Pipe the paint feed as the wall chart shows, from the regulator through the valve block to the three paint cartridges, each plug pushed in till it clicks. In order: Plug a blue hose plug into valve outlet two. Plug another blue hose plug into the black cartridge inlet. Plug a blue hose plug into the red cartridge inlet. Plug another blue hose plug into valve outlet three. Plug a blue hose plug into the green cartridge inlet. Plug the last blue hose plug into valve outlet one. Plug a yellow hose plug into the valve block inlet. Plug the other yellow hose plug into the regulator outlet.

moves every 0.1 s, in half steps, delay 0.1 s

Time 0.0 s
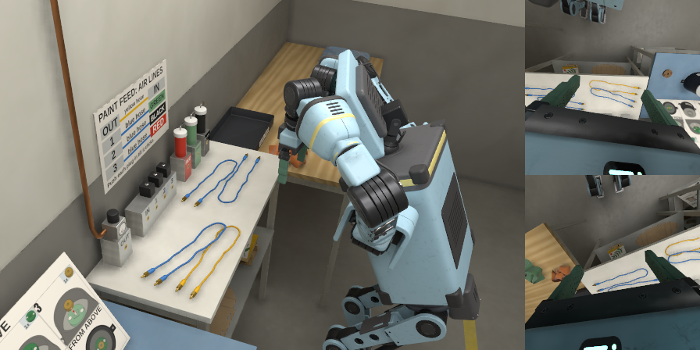C535 R563695583501600500454500411110e604659645 L537670500500600500455500411110e574642438

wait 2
L500500502502498500500
L501502504508494499500
L501502508512492498500
L502502510516488497500
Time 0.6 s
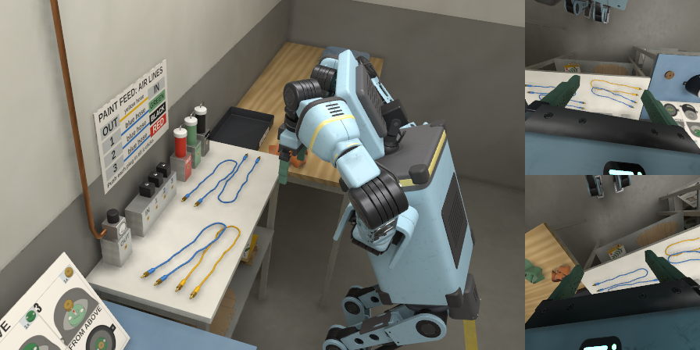C535 R563695583501600500454500411110e604659645 L537671501501600504457504410110e574642437

L504502513522484496500
L505500517525480493500e508516476
L505498519529478491500e510516476
L504496524534474488500e507522472
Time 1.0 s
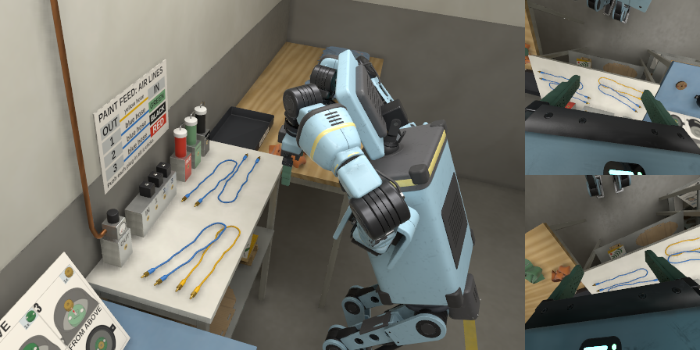C535 R563695583501600500454500411110e604659645 L537671504503598520470520407110e575645433

L505490528540470485500e506530466
L505484530541468480500e504534467
L508478531544466476500e502536465
L506472532549464469500e502542463
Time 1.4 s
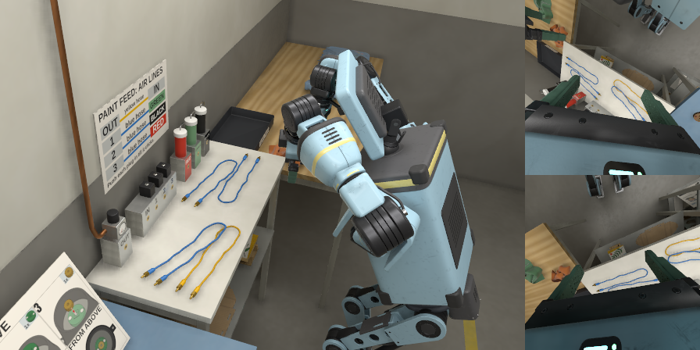C535 R563695583501600500454500411110e604659645 L538668510507587549495549413110e576651427

L504462532550464463500e500544464
L501454530553464456500e498550464
L498444525554466450500e496552464
L495436519557466441500e492556467
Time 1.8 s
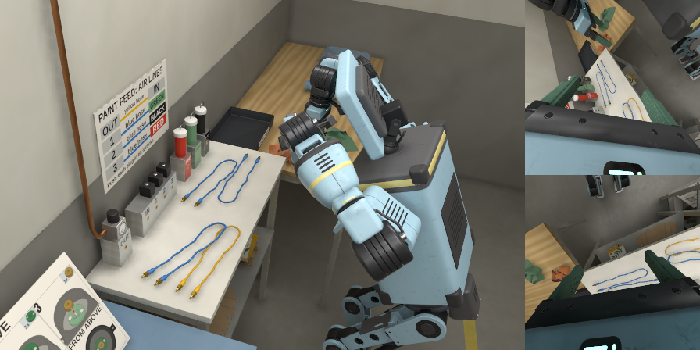C535 R563695583501600500454500411110e604659645 L539660516510559580534574442110e577660419

L488430514557470435500e490558469
L481428505556474429500e487558474
L471426497555476423500e486558476
L463428488554480417500
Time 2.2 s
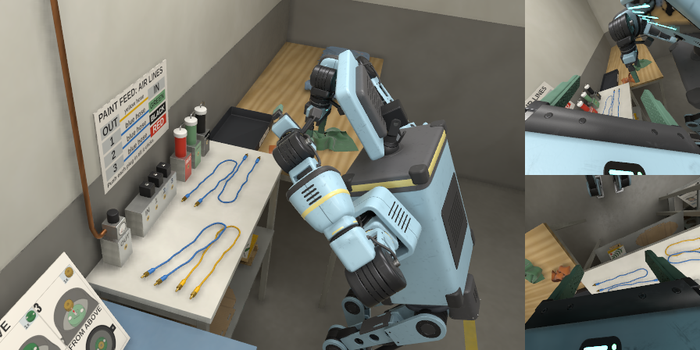C535 R563695583501600500454500411110e604659645 L535642518507509599583555489110e574675411

L452434480555486411500
L439444474555488409500
L426456471552492405500e478550492
L415470466552494403500e475548496
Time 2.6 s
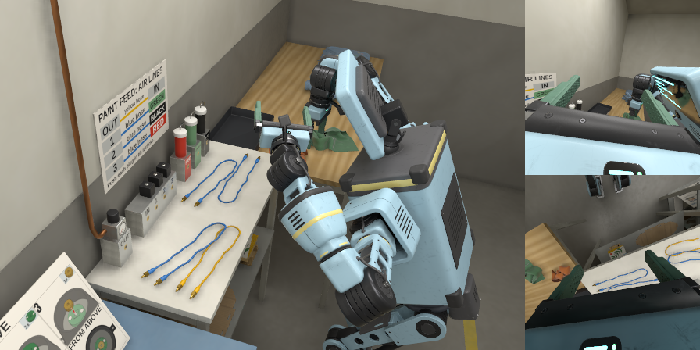C535 R563695583501600500454500411110e604659645 L524631514492472596600499508110e571683409

L406488464552496401500e475546498
L405508466548498404500
L401526471548500402500
L402546477546500403500
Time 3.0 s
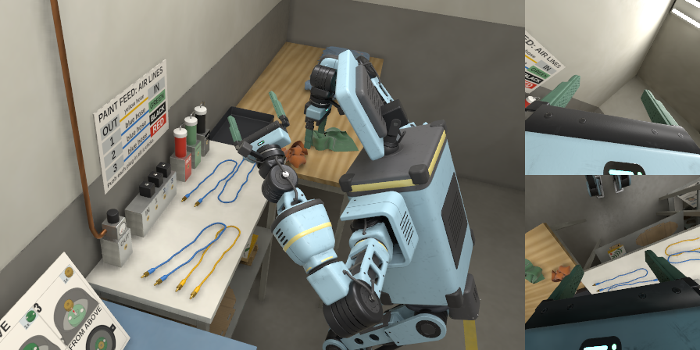C535 R563695583501600500454500411110e604659645 L501631505458454578566425492110e565694409

L407566482544498403500
L416582486542498403500
L428594495538496404500
L441606502534494407500e473514511
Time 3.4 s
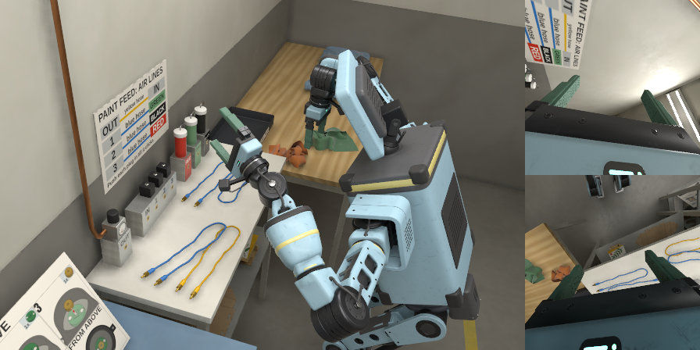C535 R563695583501600500454500411110e604659645 L484645502432469566510407466110e561699410

L457616510531494409500e473516511
L472620513527492414500e474512513
L489622516522488417500e474510513
L503618516516486420500e472510515
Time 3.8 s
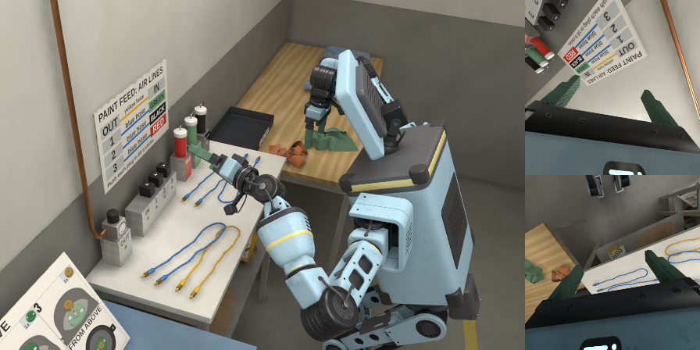C535 R563695583501600500454500411110e604659645 L476674505419509558451435442110e555702413

L515616514513484423500e474506515
L526610512507484428500e474506515
L536604508502482433500e476504514
Re502498500 L541596503497480438500e478498514
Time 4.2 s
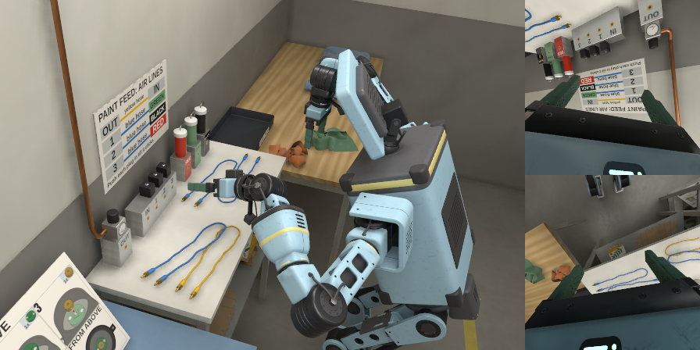C535 R563695583501600500454500411110e604659645 L481698508429548551433473431110e550703416

L546586498494480444500
L554580493490478445500
L553570489487480451500
Re502500500 L548556485487482460500e486492511
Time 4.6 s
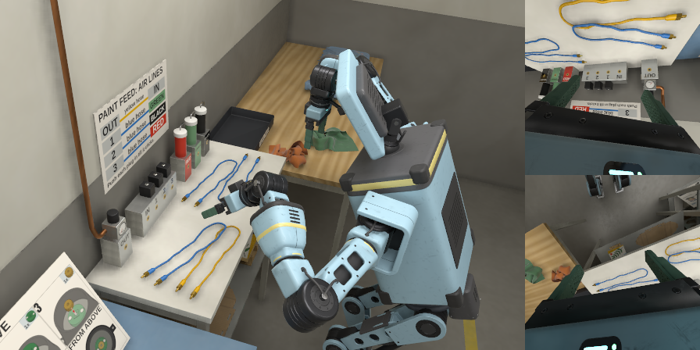C535 R563695583501600500454500411110e604659645 L490713507444572541436494423110e547703418

L546546482485482464500
L545538480486482468500
L541534480485486472500
L534526484486488478500
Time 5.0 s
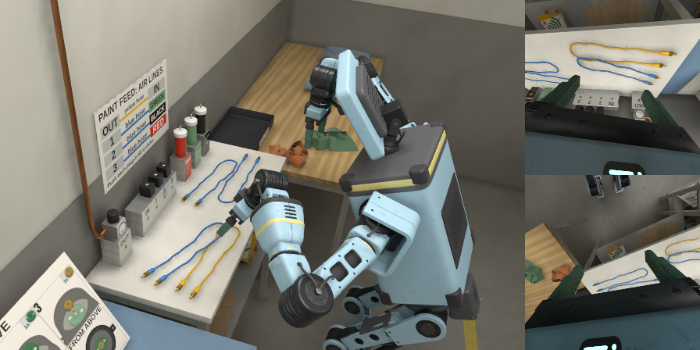C535 R563695583501600500454500411110e604659645 L500723504460588527446502416110e544702420

L528520485487490482500e493492507
Re496504501 L524514486489490486500e497490505
L518510489492492489500
L513508492495496493500
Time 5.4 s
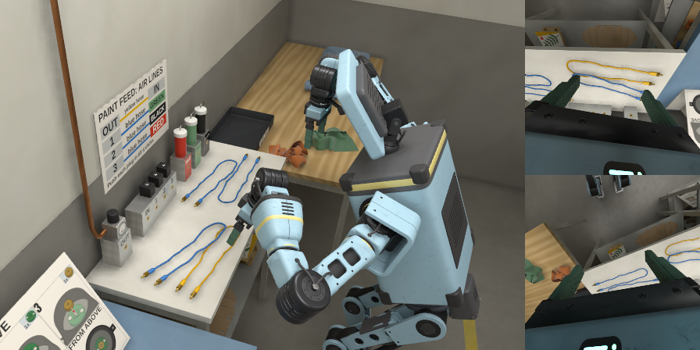C535 R563695583501600500454500411110e604659645 L506727501470594517453501412110e542700421

L505504495497498496500
L502502498498498498500
L500500500
hold
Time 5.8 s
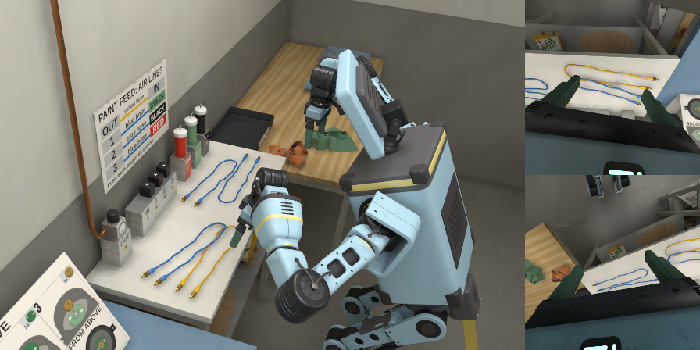C535 R563695583501600500454500411110e604659645 L508728500473595514455500411110e542700422

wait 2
R502500498498502500500
R503500493494504499500
R504502487491504497500
R505502483487506498500
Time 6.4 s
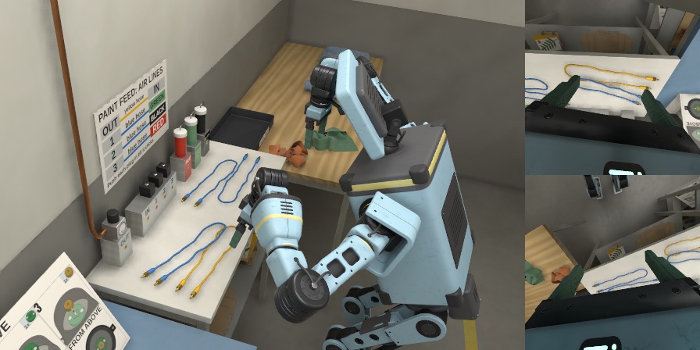C535 R563695582501600497452498412110e604660646 L508728500472595514455500411110e542700422

R506500477483510497500e508502509
R507498472477514494500e510500510
R509496468474516492500e508504513
R510494464470520491500e509508515
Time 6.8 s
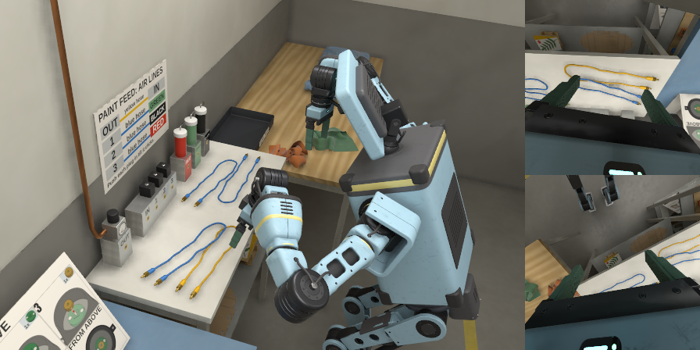C535 R565695577504598483445487418110e605660648 L508727500472595514455500411110e542700422

R511488457468522489500e509510517
R512482455463526488500e511510518
R512476453461528485500e512512520
R512468451456530479500e512514520
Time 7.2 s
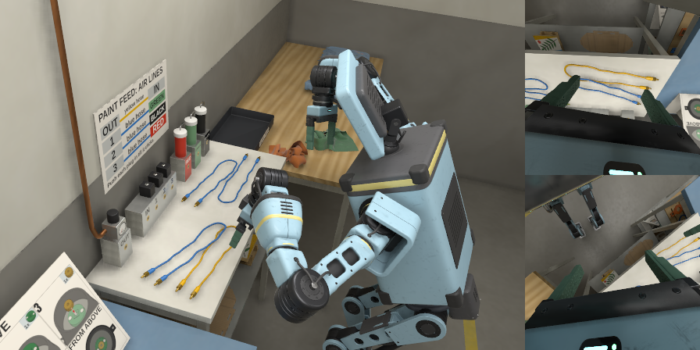C535 R567692568506591458430474434110e607662651 L507728500473595514455500411110e542700422

R510458452453534476500e514514522
R504450455452538472500e516514523
R501442459449538466500e516516523
R496432464446540461500e517520525
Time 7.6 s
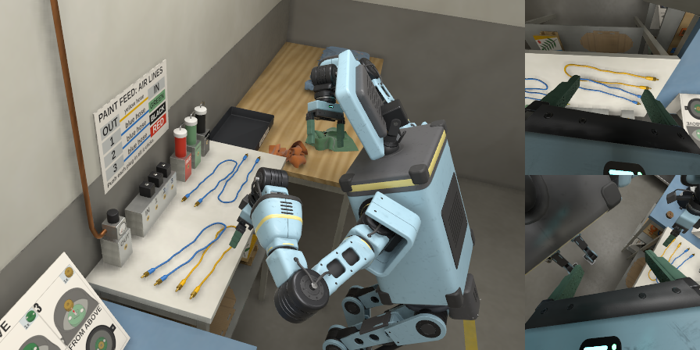C535 R569682557507570429411472465110e611665656 L508727500472595514455500411110e542700422

R489426473446542457500e519518525
R481418483443542453500e521518525
R471416495442542449500e521520525
R463416509441544443500e521522525
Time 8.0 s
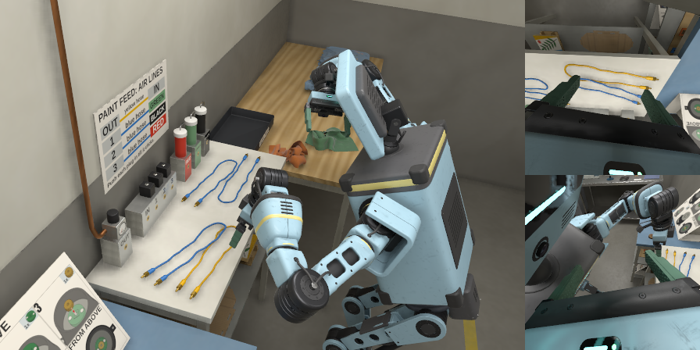C535 R566666552498534406400499502110e615669661 L508728500473595514455500411110e542701422

R454418525439542440500e525520526
R446426540436542436500
R437436556435542432500
R431446571435540430500
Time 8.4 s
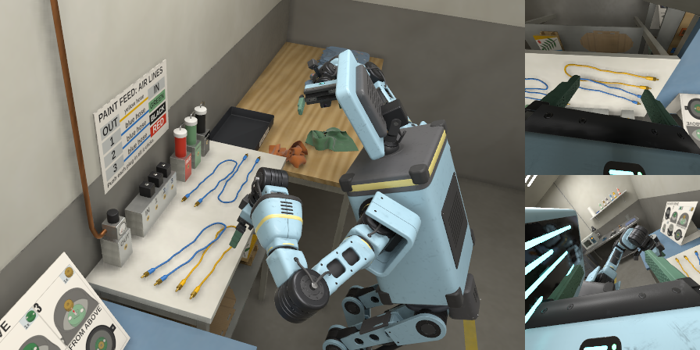C535 R557651557477501403412543521110e619672665 L508728500472595514455500411110e542700422

R430460584433538433500
R428478596431540431500
R431500606431538429500
R436520611431538431500
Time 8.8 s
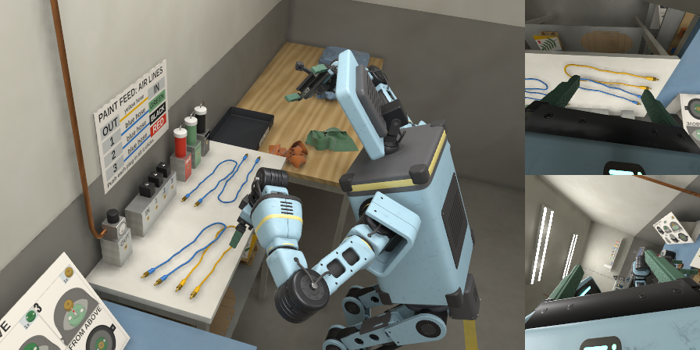C535 R541642575443477421454589507110e624677670 L507728500473595514455500411110e542700422

R443538616431538431500
R454558616433538433500
R465574614434540435500
R479588609436542436500
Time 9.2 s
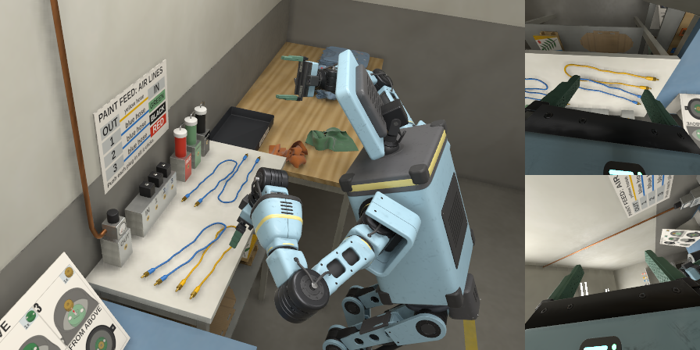C535 R528652602411485457505591459110e633683675 L508728500472595514455500411110e542700422

R492598603438542438500
R507606596443542441500
R524610589447544442500
R537610581450544446500
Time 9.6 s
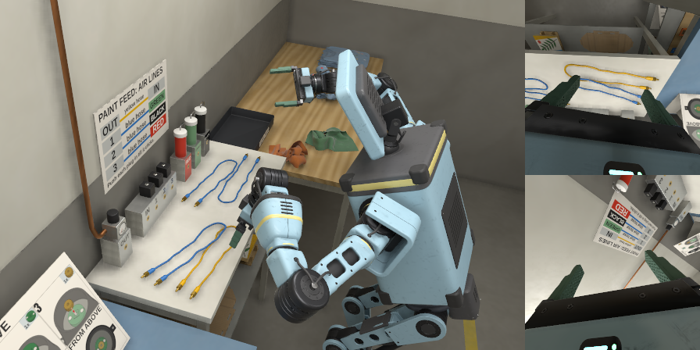C535 R528674624402517487520556419110e639687677 L507728500473595514455500411110e542700422

R547610571454542447500
R556604563461542450500
R566598553465542451500
R570588542468538455500
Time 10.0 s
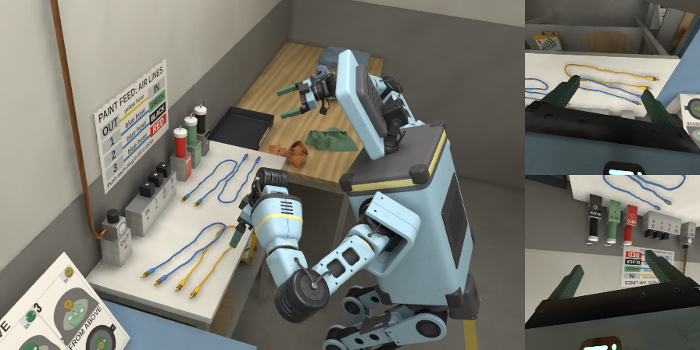C535 R537695638413549504508523403110e644690679 L508728500473595514455500411110e542700422

R573580536472536458500
R574572529477536459500
R573562524481532463500
R570554518484528466500
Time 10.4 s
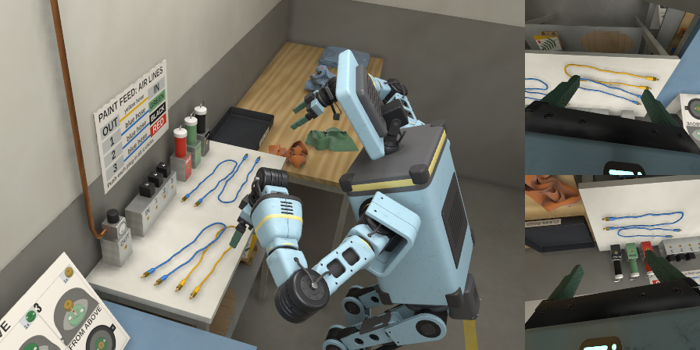C535 R555714646438577513481502402110e651692680 L508728500472595514455500411110e542700422

R566546515487526470500
R561536512489524472500
R554528509490520475500
R546522506492516479500e509512503
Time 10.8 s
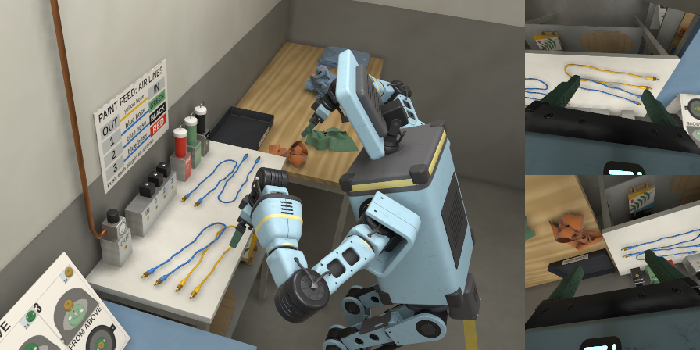C535 R569724649459590515463498407110e655694680 L508728500472595514455500411110e542700422

R537518504495512485500
R529514503498510488500
R521508502498506490500
R512504500499502494500
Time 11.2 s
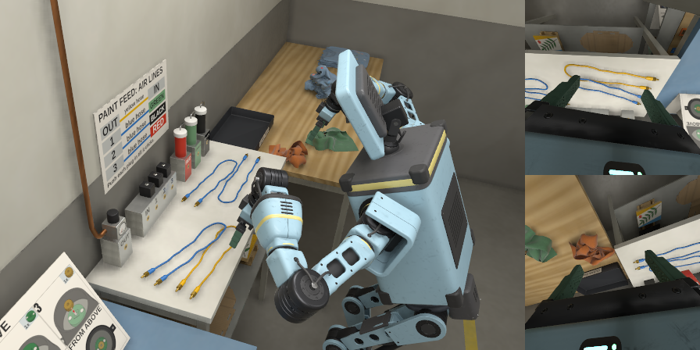C535 R576727650470594515456500410110e656695680 L508728500473595514455500411110e542700422

R504502501500502498500
hold
hold
hold
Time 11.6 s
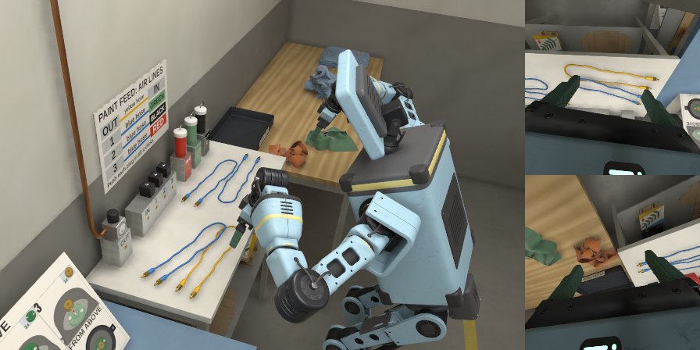C535 R578728650472595514454500411110e656695680 L508728500472595514455500411110e542700422

E492495
E470480
E445463
E431454
E440460
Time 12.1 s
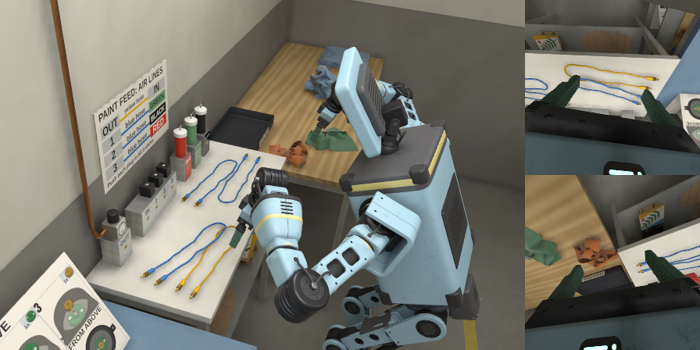C535 R578728650472595514454500411110e656695680 L508728500472595514455500411110e542700422

hold
hold
hold
hold
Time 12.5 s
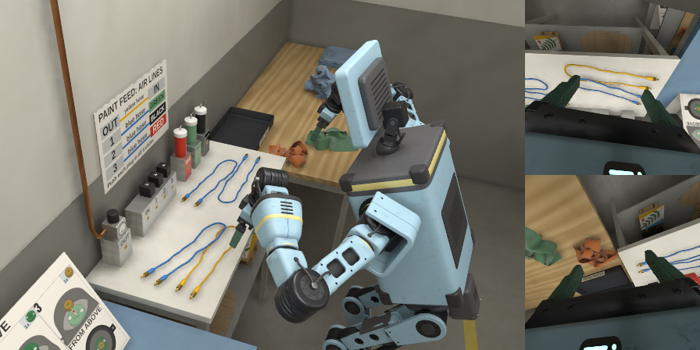C535 R578727650472595514454500411110e656695680 L508728500472595514455500411110e542700422

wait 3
E500506
E500528
E500557
E500580
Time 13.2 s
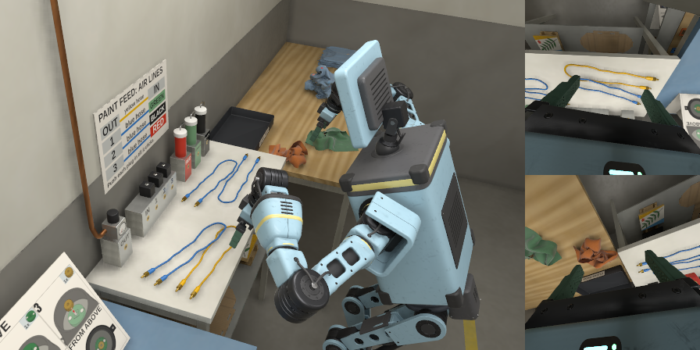C535 R578727650472595514454500411110e656695680 L508728500472595514455500411110e542700422

E500582
E500561
hold
hold
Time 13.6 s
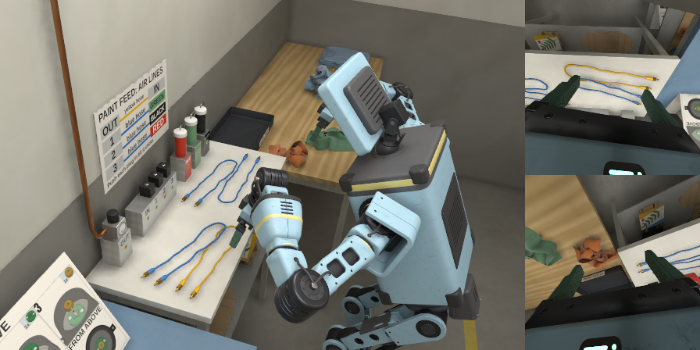C535 R578727650472595514454500411110e656695680 L508728500473595514455500411110e542700422

hold
hold
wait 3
B503497503
B511492509
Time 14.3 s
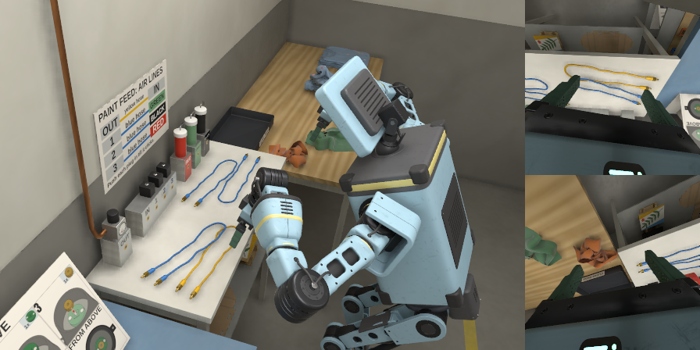C535 R578727650472595514454500411110e656695680 L508728500472595514455500411110e542700422

B522484516
B532477523
B539473528
B543470532
